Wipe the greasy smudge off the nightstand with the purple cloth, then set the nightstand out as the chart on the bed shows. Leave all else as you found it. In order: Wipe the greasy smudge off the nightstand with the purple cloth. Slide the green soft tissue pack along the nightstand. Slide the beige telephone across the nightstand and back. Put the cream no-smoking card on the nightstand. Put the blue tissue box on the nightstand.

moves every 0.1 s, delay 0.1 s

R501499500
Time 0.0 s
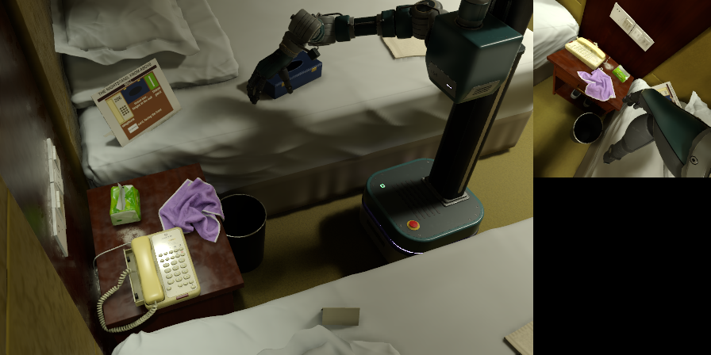C546 R504723550500600500408500462096t515488623i521606624m504606625r487607622l472604602e547715629

B502500500
B506501501
R501500499 B513502503
B520503504
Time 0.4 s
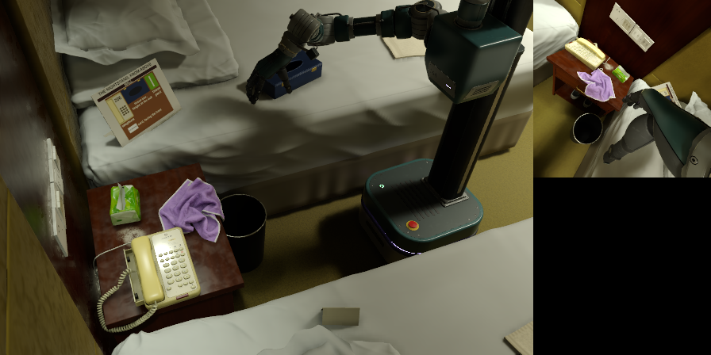C546 R503723549500600500408500462096t515488623i521606624m504606625r487607622l472604602e546715629

B527503505
B533504506
B538505507
B542505508
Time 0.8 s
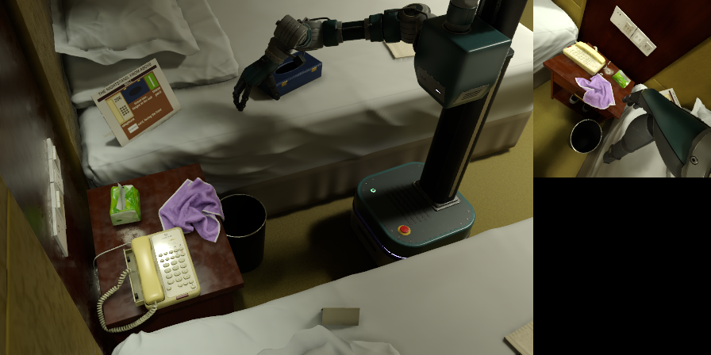C546 R492723540500600500408500460096t515488623i521606624m504606625r487607622l472604602e535715621

B545506508
B549506509
B552507510
B554507510
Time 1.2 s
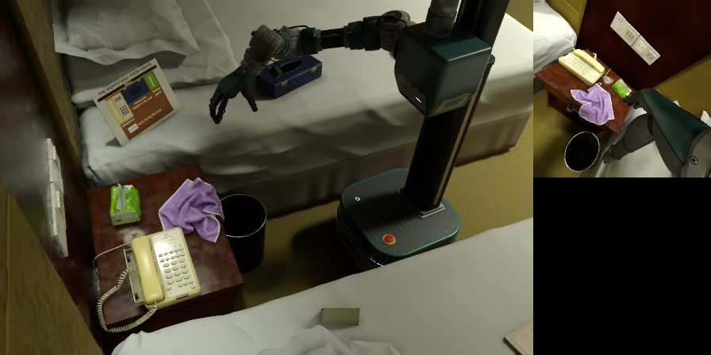C546 R476723526500600500409500458096t515488623i521606624m504606625r487607622l472604602e517715609

B554507510
B555507510
B555507510
B553507510
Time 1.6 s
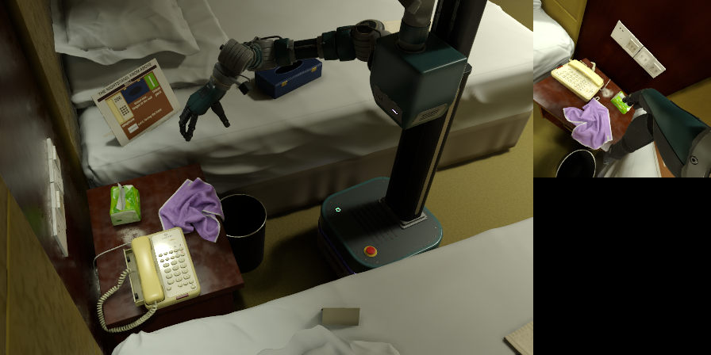C546 R456723508500600500411500455096t515488623i521606624m504606625r487607622l472604602e496715592

B551507510
B548506509
B545506508
B541505508
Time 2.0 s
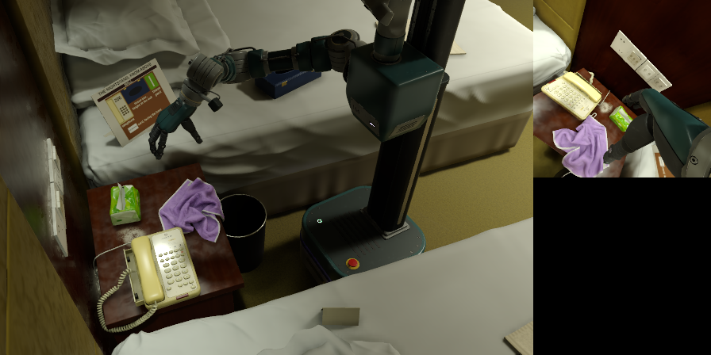C546 R439723491500600500412500452096t515488623i521606624m504606625r487607622l472604602e475715576

B536505507
B531504506
B525503504
B519502503
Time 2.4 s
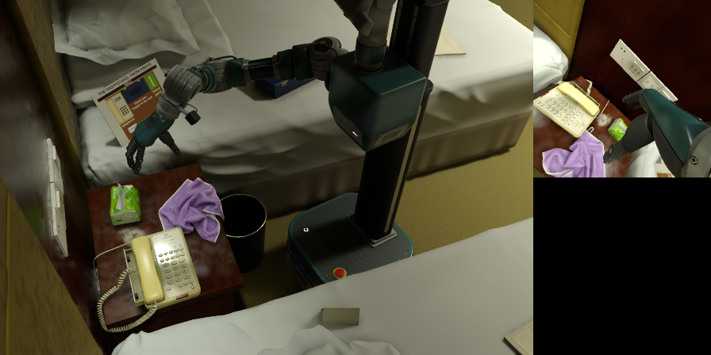C546 R428723479500600500413500451096t515488623i521606624m504606625r487607622l472604602e461715564

B512502502
B506501501
hold
hold
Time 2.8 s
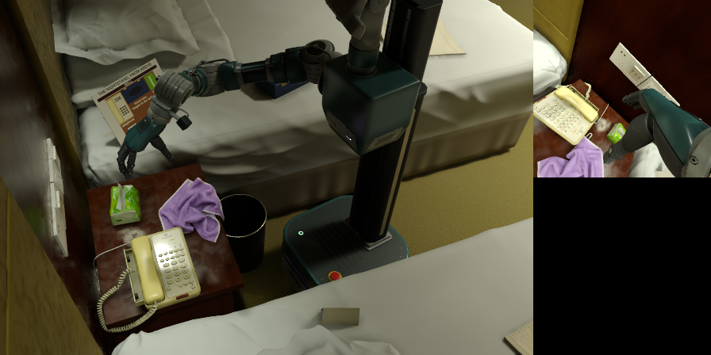C546 R424723476500600500413500450096t515488623i521606624m504606625r487607622l472604602e456715560

hold
hold
hold
Rt500498500i500503499m500501500
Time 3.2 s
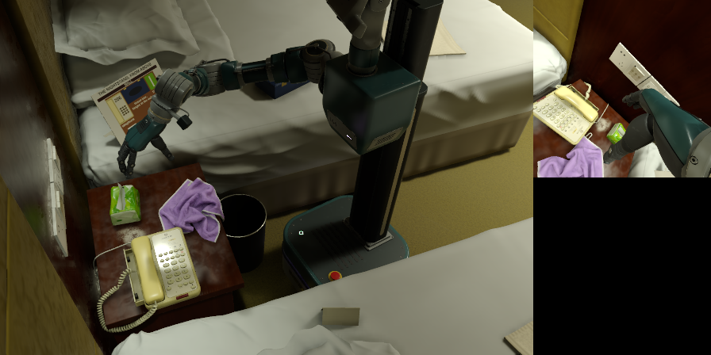C546 R424723476500600500413500450096t515488623i521606624m504606625r487607622l472604602e456715560

Rt500492496i500510495m500506497r500503499l500501499
Rt499484491i500515491m500514491r500509495l499506496
Rt501480487i500519487m500517489r500518488l498513490
Rt501483487i500518486m500517487r500520485l498517486
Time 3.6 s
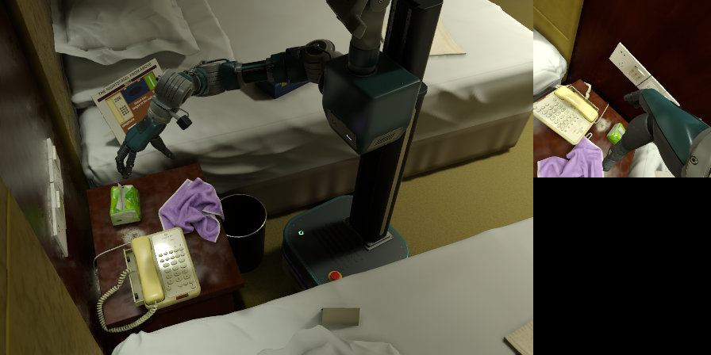C546 R424723476500600500413500450096t514477618i521614620m504615620r487612619l472606601e456715560

Rt504490491i500511489r500514489l498515485
Rt502495495m500507493r500508493l499509490
Rt499499498m500503497
R501500500t497501500i500498501m500499501r500499501l501499501
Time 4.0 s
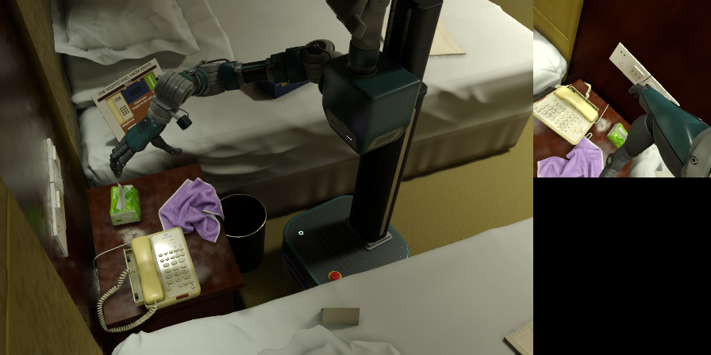C546 R424723476500600500413500450096t518464607i521629608m504629609r487630606l470622587e456715560

R493512507501502501500t498506506i500492507m500492507r500492507l502492508
R482529516503505501500t499512510i500488510m500489510r500488510l502488511
R475539522504506502500i500488509m500488509r500488509l501494505
R474541523504506502500t500509506i500491506m500489507r500489507l500496503
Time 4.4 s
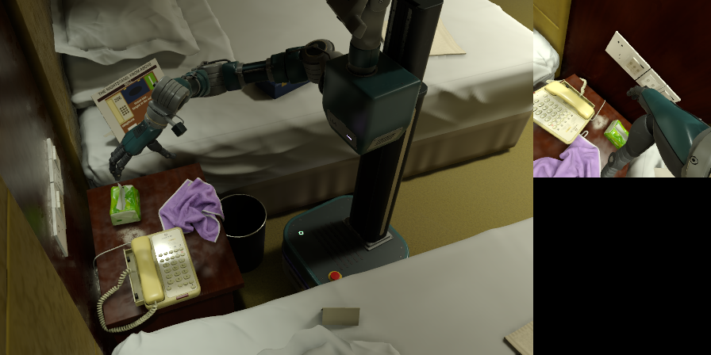C546 R419731480499600503411501454096t515471613i521621615m504622616r487621613l472612597e457718563

R474540522504507502500t500506504i500494504m500494504r500494504
R474540522505507502500i500496503m500496503r500496502
R474541522505506502500t500504502r500499501
R474541523504506502500i500495502m500497501
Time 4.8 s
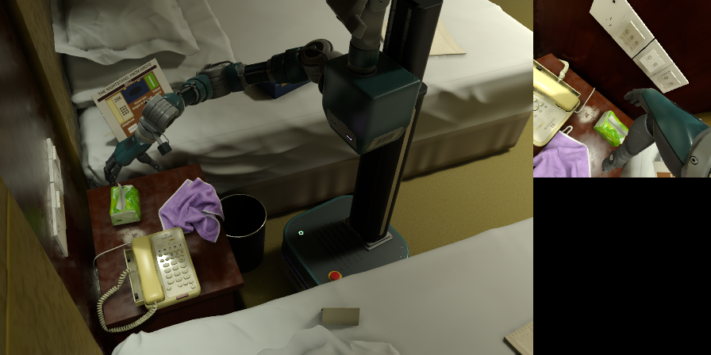C546 R407749491497599510407501463096t515479619i521613620m504613622r487613618l473607600e460724569

R475540523504507502500t500495496i500499500m500499500e505508508
R475540523504507503500t500501500
R474540522504506503500m500501500
R474541522504506502500t501504502
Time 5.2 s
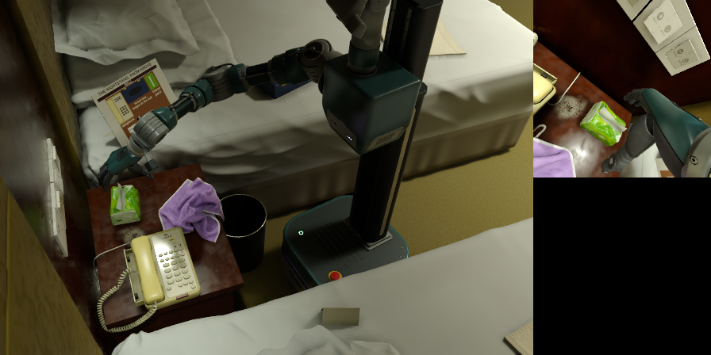C546 R395768501496599517404501472096t515479618i521611621m504612622r487613618l473607600e462728572

R482528515503505502500
R494511506t500500501
hold
hold
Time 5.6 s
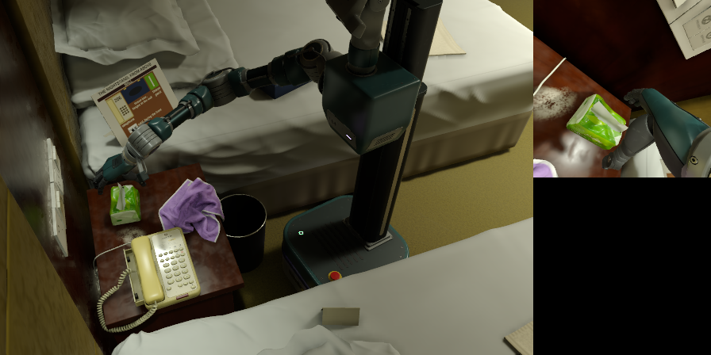C546 R389777506495598520403500478096t515481620i521611621m504613622r487613618l473607600e463731571

hold
hold
Rt500500499
R502498499
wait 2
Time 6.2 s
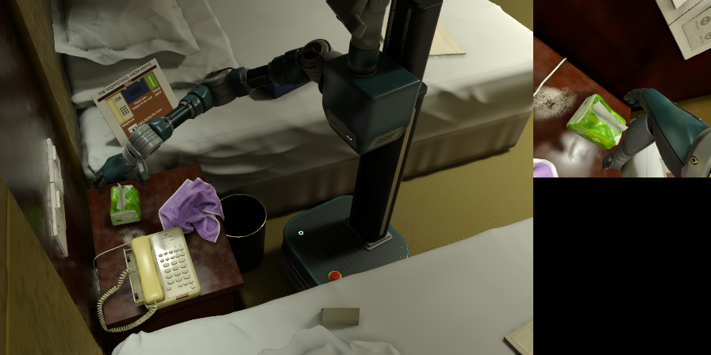C546 R389777506495598520403500478096t515482620i521611621m504613622r487613618l473608600e463731571

hold
R497520497
R493540495501501499500
R495546496
R498536498
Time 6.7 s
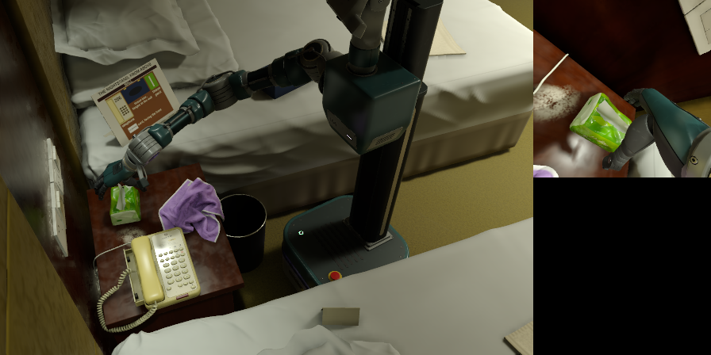C546 R387786505496598521402501478096t515482619i521611621m504613622r487613618l473608600e464734568

R501521500
hold
hold
Rt500502501i500498501m500497501r500497502l499495504
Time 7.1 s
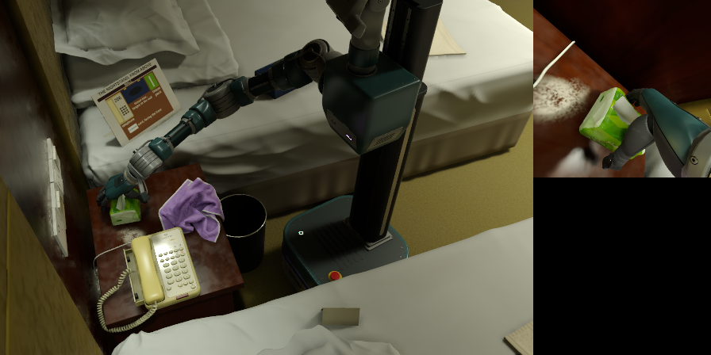C546 R387796505496598521402501478096t515482619i521611621m504613622r487613618l473608600e465738565

Rt500507504i500493504m500491503r500491503l500490506
Rt500511505i500490505m500488503r500487503l500489506
Rt500511504i500489503m500489502r500488502
Rt500511502i500489502m500490501r500490501l500494503
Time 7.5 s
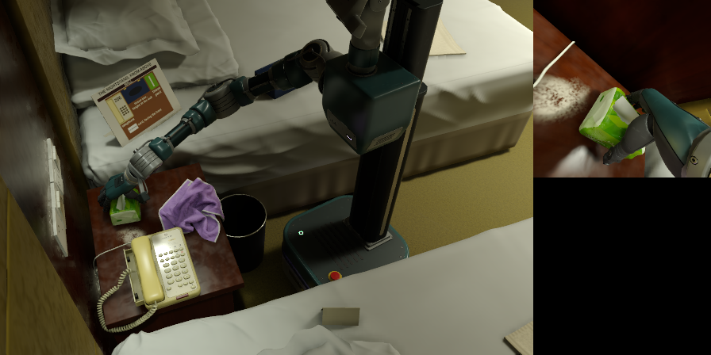C546 R387796505496598521402501478096t515489623i521604625m504603625r488603621l472598606e465738565

Ri500489500m500488500r500489500l500494502
Ri500495500m500495500r500496500
Rt500504500i500496500m500495500r500496500l500498501
Rt500505500i500496500m500497500r500497500
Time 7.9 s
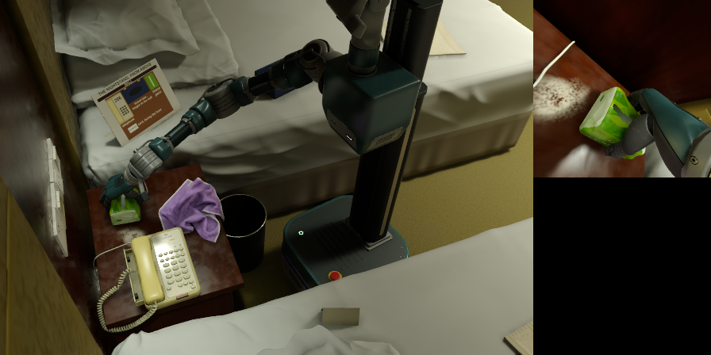C546 R387796505496598521402501478082t515496624i521593626m504593625r488593622l472591608e465738565

Rt500505500
Rt500505500r500498500
Rt500503500i500499500m500499500r500497500l500497501
Rt500507501i500497500m500498500r500495500l500495501
Rt500512501i500494500m500496500r500494500l500495501
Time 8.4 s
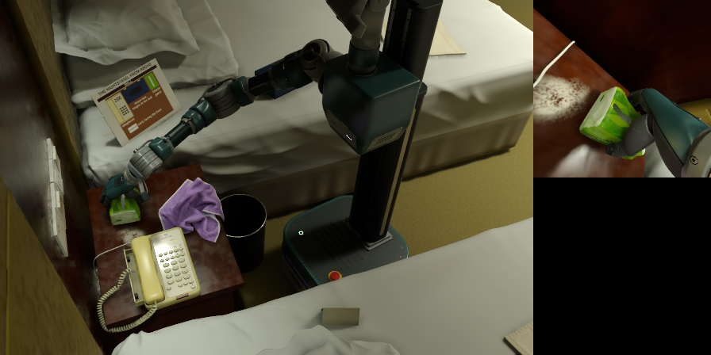C546 R387796505496598521402501478076t515500624i521591625m504591625r488590622l472592608e465738565

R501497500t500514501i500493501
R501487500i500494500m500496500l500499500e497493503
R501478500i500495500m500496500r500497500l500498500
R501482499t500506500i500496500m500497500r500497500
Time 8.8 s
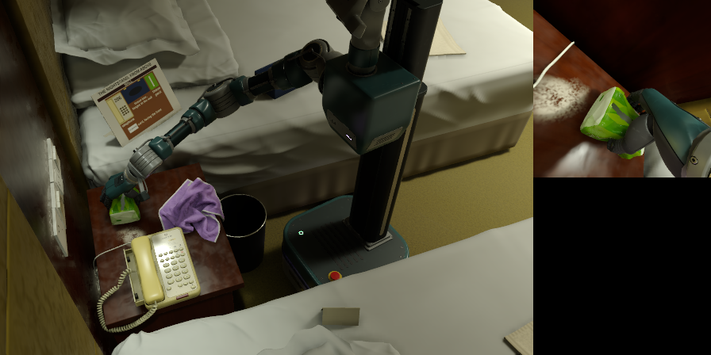C546 R387794505496598521402501479065t516507625i521587626m504588625r488586622l472587609e465737566

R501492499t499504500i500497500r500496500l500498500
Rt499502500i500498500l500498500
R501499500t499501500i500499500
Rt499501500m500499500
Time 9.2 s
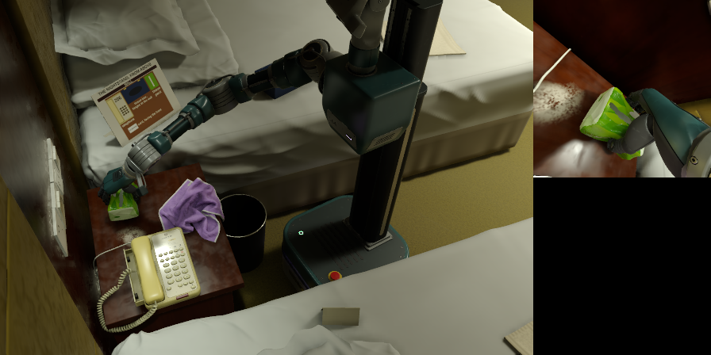C546 R387790505496598521402501479065t516506625i521586626m504586625r488584622l472584609e464735566

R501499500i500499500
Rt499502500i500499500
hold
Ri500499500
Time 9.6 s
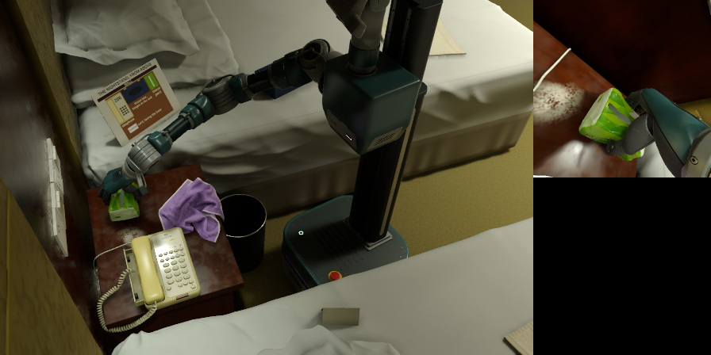C546 R387790505496598521402501479068t516503625i521587626m504586626r488583622l472583609e464735566

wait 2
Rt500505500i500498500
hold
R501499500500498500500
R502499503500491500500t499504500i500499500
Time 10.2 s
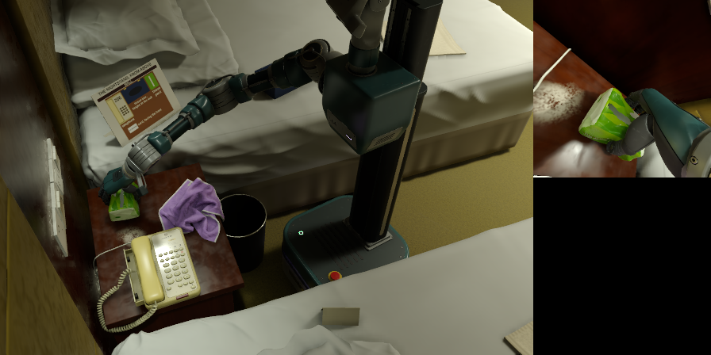C546 R387790505496598521402501478068t516503625i521587625m504586626r488583622l472583609e464735566

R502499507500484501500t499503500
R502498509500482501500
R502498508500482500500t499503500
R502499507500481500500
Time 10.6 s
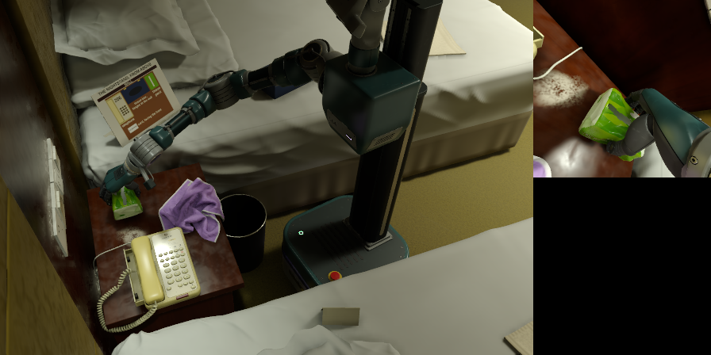C546 R387790507492598520408500460069t516503624i521587625m504586626r488583622l472583609e465734573

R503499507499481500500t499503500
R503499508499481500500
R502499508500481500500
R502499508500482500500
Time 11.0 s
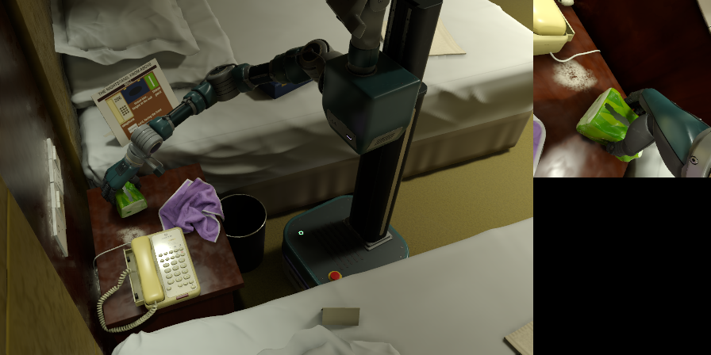C546 R387790510487598516424500435069t515503624i521587625m504586626r488583622l472583609e466732581

R503499508500482500500
R503499508500481500500
R502499508500481500500t500502500
R502498508500481501500e499495504
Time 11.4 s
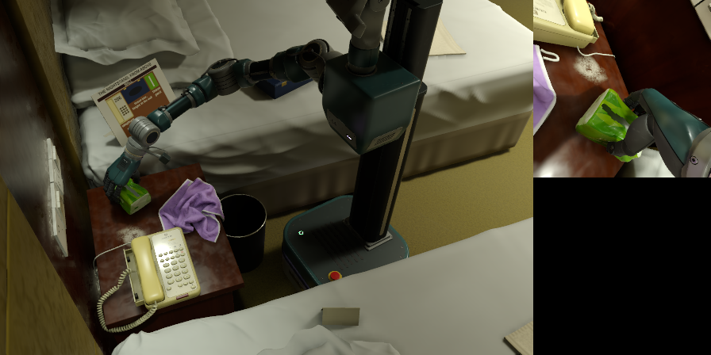C546 R388790514483598512445500417069t515503624i521587625m504586626r488583622l472583609e467730585

R503499508500481501500
R502499508500481500500
R503499508500481500500
R503499507500481500500
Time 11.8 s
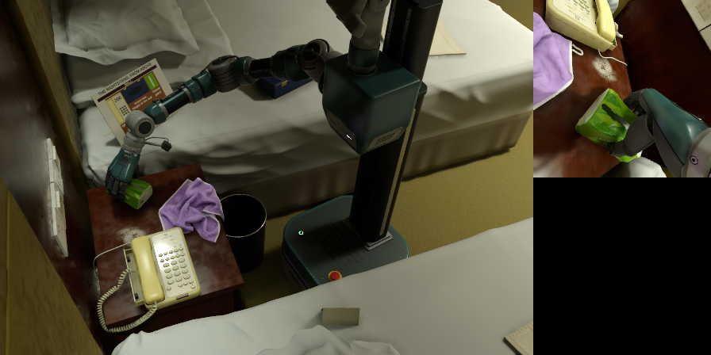C546 R388790517480598506470500405070t515502624i521587625m504586626r488583622l472583609e467729587

R502499508501481500500
R502499507500481500500
R503500506500481500500
R502500506500481501500
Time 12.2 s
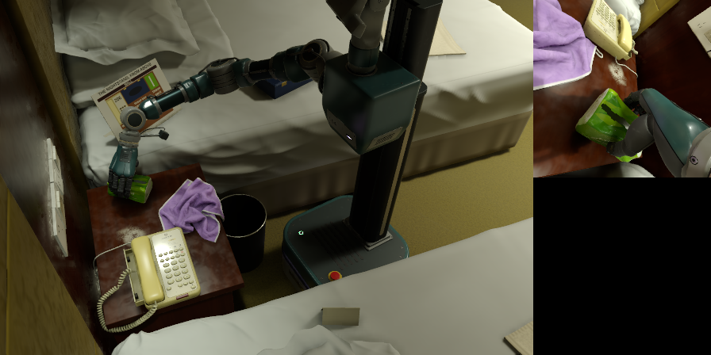C546 R389790520479598500498500400070t515502624i521587625m504586626r488583622l472583609e467729584

R502500505500482501500
R502500505501482500500
R502503505501483500500
R502510506500489500500
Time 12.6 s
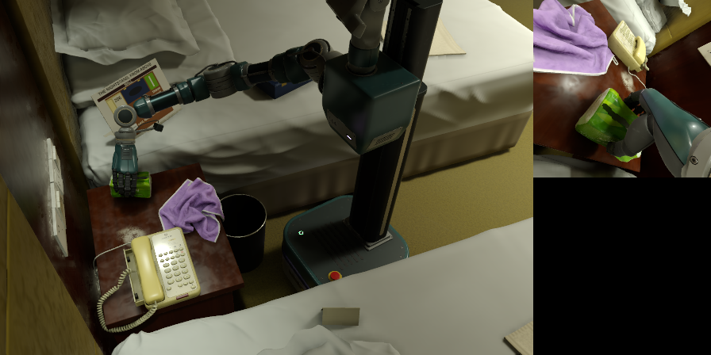C546 R389791523479598494526500403070t515502624i521587625m504586626r488583622l472583609e464729577

R502516507
R502510504
hold
R502500500i500499500
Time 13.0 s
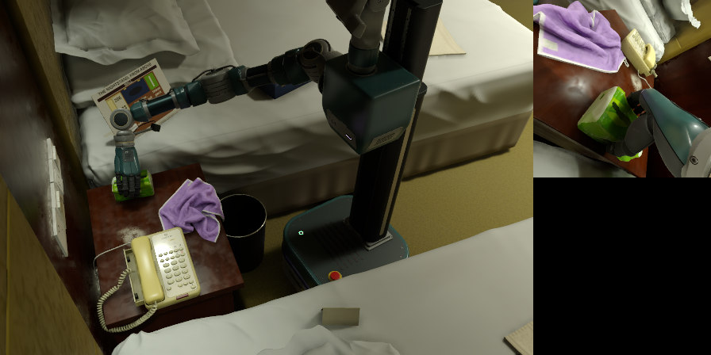C546 R389796525480598492536500407069t515502624i521587625m504586626r488583622l472583609e463730572

hold
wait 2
Rt500501501i501501501m500502500r500501500l500503500
Rt500495501i501508501m500510501r500510501l500511498
Rt500489500i500514500m500517500r500520500l500515496
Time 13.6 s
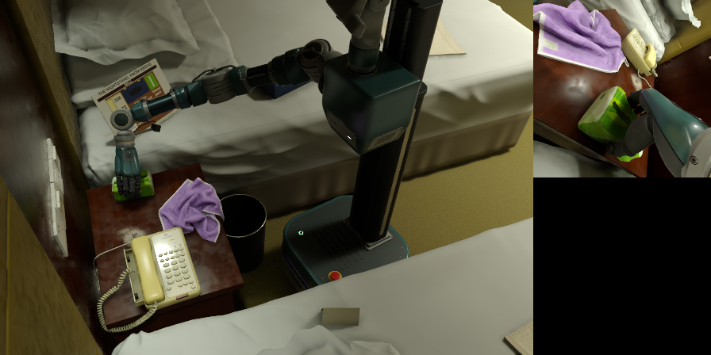C546 R390796525480598492535500406070t515502624i521588626m504586626r488583622l472584609e463730572

Rt500489499i500514499m500516500l500516494
Rt500490498i500510498m500510499r500512499l500510495
Rt500496499i500504499r500506499l500506497
hold
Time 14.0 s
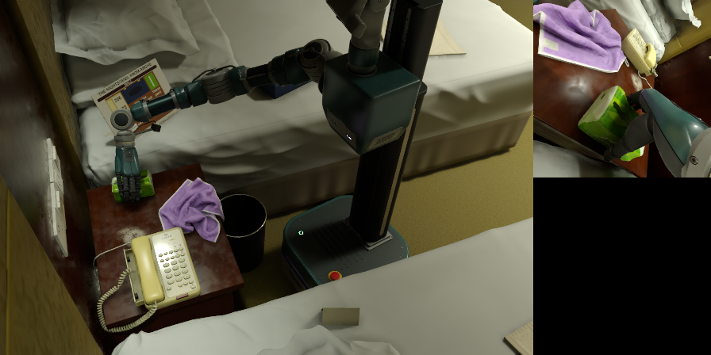C546 R390796525480598492535500406096t515490624i521603625m504604626r488603622l472601604e463730573

Rt500501500
R502485499
R502463497t500499500i500499500r500499500
R505455496500502500500t500504501i500494501m500494500r500493500l500495503e501484522
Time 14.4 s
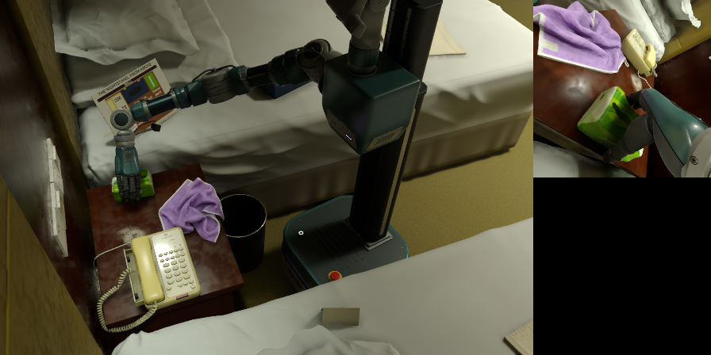C546 R390794524480598492535500406096t515489623i521604625m504605625r487606621l472604603e463730574

R511462493500506500500t500510502i500489501m500489500r500488500l500491505
R516476492500510498500t500516501i500492499m500488500r500488500
R517488492499514497500m500490500r500495500l500492504
R518495491499517497500t500503500i500501499m500495500r500495500l500497501
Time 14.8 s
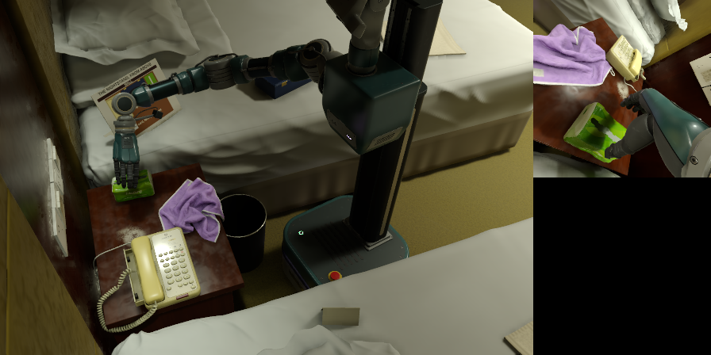C546 R394779522480598494527500404081t515497625i521592627m504595625r488595621l472596606e465725585

R520498490499518498500t500500499i500501500m500499500l500497501
R522500490498518498500t500501500i500497500m500499500
R522500490498518497500
R521500490499518497500
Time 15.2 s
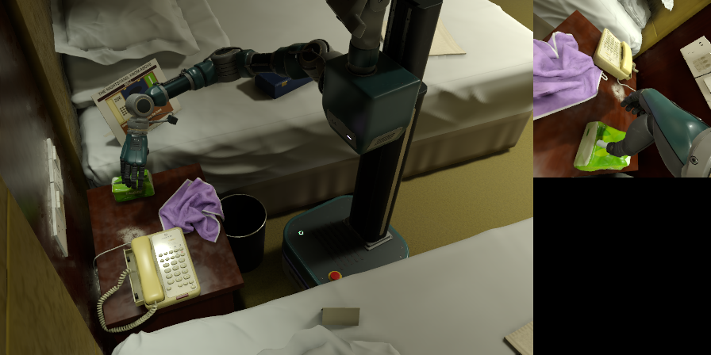C546 R402778518483598498501498400074t515503624i521592626m504591625r488590621l473589609e470724595

R521500490499518497500m500499500
R521500490499518497500
R521500489499517497500
R521500490499518497500
